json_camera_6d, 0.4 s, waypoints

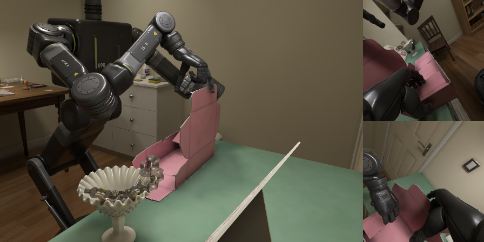R 44 -104 920, 0 96 29, 99 4 -13, 72, tips 15 -12 123, 15 106 123, 7 44 74, -10 40 66, -21 39 60. L 45 64 1065, -12 99 10, 44 -4 90, 55, tips 15 -12 124, 21 -82 125, 4 -83 125, -12 -82 122, -27 -84 110. Base. Camera 1209, 3 -96 -29
{"right": {"position": [0.044, -0.104, 0.920], "rotation": [0.135, -0.283, 0.950, 0.991, 0.037, -0.130], "gripper": 0.072, "thumb": [0.015, -0.012, 0.123], "index": [0.015, 0.106, 0.123], "middle": [0.007, 0.044, 0.074], "ring": [-0.010, 0.040, 0.066], "little": [-0.021, 0.039, 0.060]}, "left": {"position": [0.045, 0.064, 1.065], "rotation": [-0.892, -0.157, 0.424, 0.435, -0.041, 0.899], "gripper": 0.055, "thumb": [0.015, -0.012, 0.124], "index": [0.021, -0.082, 0.125], "middle": [0.004, -0.083, 0.125], "ring": [-0.012, -0.082, 0.122], "little": [-0.027, -0.084, 0.110]}, "base": [0.000, 0.000, 0.000]}

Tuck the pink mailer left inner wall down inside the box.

{"right": {"position": [0.043, -0.104, 0.920], "rotation": [0.134, -0.282, 0.950, 0.991, 0.039, -0.128], "gripper": 0.072, "thumb": [0.015, -0.012, 0.123], "index": [0.015, 0.105, 0.123], "middle": [0.007, 0.043, 0.074], "ring": [-0.010, 0.040, 0.067], "little": [-0.021, 0.038, 0.061]}, "left": {"position": [0.048, 0.068, 1.066], "rotation": [-0.892, -0.158, 0.424, 0.435, -0.043, 0.899], "gripper": 0.036, "thumb": [0.015, -0.024, 0.124], "index": [0.021, -0.070, 0.125], "middle": [0.004, -0.071, 0.125], "ring": [-0.012, -0.070, 0.122], "little": [-0.027, -0.073, 0.110]}, "base": [0.000, 0.000, 0.000]}
